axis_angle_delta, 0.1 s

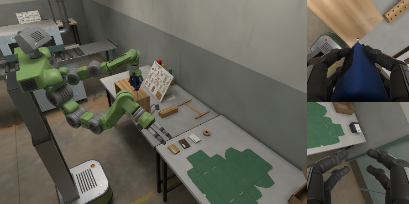R 424 -790 538, 40 -71 -57, -35 -70 62, 35, tips 19 -25 146, 18 26 147, -18 25 147, -18 -25 146. L 634 -57 380, -2 0 -100, 73 -68 -1, 19, tips 23 16 144, 18 -20 145, -18 -13 144, -18 16 144. Base. Camera 65 -1332 1211, 40 71 -59, 86 -51 -4

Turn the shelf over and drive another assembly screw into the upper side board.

right position: 0.1 0.0 -0.1
left position: 0.0 -0.1 -0.7; rotation: -0.17 0.12 -0.98 2.0; gripper: 0.4; thumb: -0.5 -3.1 -1.9; index: 0.0 4.7 -3.3; middle: 0.0 4.1 -3.0; ring: 0.0 -4.4 -3.2
